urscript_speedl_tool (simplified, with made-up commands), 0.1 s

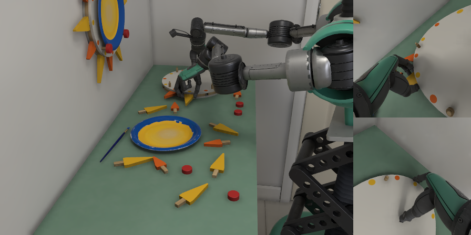R 70 567 1539, -3 98 -17, 18 18 97, 96, tips 16 -12 123, 24 106 124, 6 106 126, -10 40 66, -21 39 60. L 32 582 1316, -1 100 -3, 99 0 -10, 31, tips 15 -23 125, 23 -69 126, 5 -68 124, -11 -43 56, -22 -42 51. Base. Camera 603, -1 46 89, 100 3 0

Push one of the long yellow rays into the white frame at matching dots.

right: speedl(in_tool([0.000, 0.000, 0.000, 0.00, 0.00, 0.00]), a=5)
right: rq_move(21)
right: set_thumb([0.000, 0.000, 0.000])
right: set_index([0.000, 0.000, 0.000])
right: set_middle([0.000, 0.000, 0.000])
right: set_ring([0.000, 0.000, 0.000])
right: set_little([0.000, 0.000, 0.000])
left: speedl(in_tool([0.000, 0.000, 0.000, 0.00, 0.00, 0.00]), a=5)
left: rq_move(212)
left: set_thumb([-0.032, 0.005, 0.005])
left: set_index([-0.003, 0.011, -0.005])
left: set_middle([0.000, -0.010, 0.012])
left: set_ring([0.000, 0.000, 0.000])
left: set_little([0.000, 0.000, 0.000])
set_base([0.000, 0.000, 0.00])
